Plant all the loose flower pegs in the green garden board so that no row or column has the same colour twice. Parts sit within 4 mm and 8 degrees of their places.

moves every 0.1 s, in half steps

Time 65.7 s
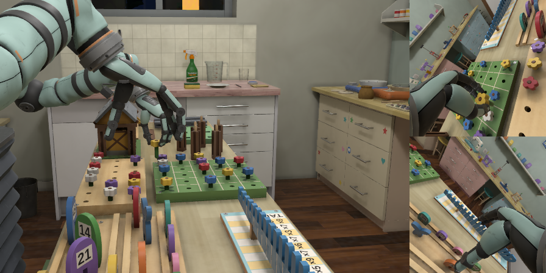C513 R476534402500600500599500515081t513490603i518589604m503590605e437513329 L471562511499600500407500538020t513477604i520444605m505444605e382537540

L576506545501510498500e562482495
L555524533501506498500
L531538519501504498500
L513534509
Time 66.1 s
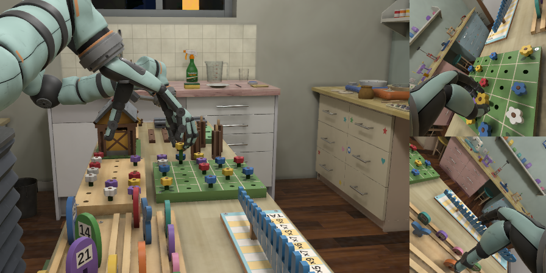C513 R476534402500600500599500515081t513490603i518589604m503590605e437513329 L484567518499600500410500543020t513477604i520444605m505444605e392535539

L502522501
L498510499
hold
hold
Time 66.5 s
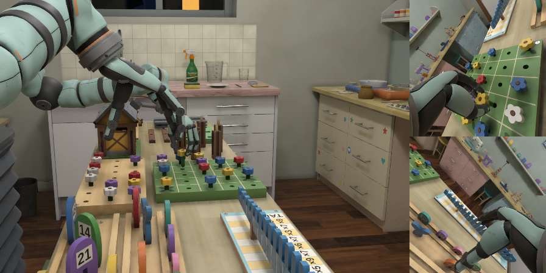C513 R476534402500600500599500515081t513490603i518589604m503590605e437513329 L484571519500600500410500543020t513477604i520444605m505444605e392535537

L497502500500504500500
L496506499500508500500
L498512499500510500500
L498520499500512500500t499491498m501505499
